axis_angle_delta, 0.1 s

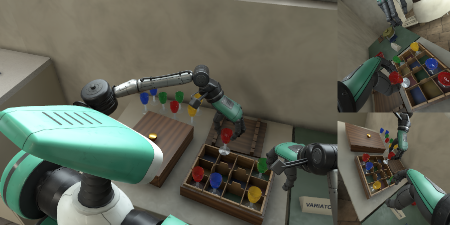R 435 -324 241, 0 0 -100, 73 69 0, 53, tips 15 13 124, 24 80 125, 7 81 125, -10 41 66, -21 39 59. L 560 -128 186, 0 0 -100, -12 99 0, 31, tips 15 -22 124, 24 -67 126, 6 -69 125, -10 -43 56, -22 -42 51. Base. Camera -97 -338 880, 62 42 -66, 53 -85 -4

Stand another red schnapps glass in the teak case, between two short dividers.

right position: 0.0 0.0 0.0; gripper: 5.3; thumb: 0.0 0.0 0.0; index: 0.0 0.0 0.0; middle: 0.0 0.0 0.0; little: 0.0 0.0 0.0
left position: 0.1 -1.3 -1.0; rotation: -0.09 -0.62 -0.78 0.7; gripper: 1.6; thumb: 0.1 -1.3 -0.3; index: -0.1 0.7 -0.2; middle: 0.0 0.6 -0.2; ring: 0.0 0.0 0.0; little: 0.1 0.1 0.1
base: 0.0 0.0 0.0
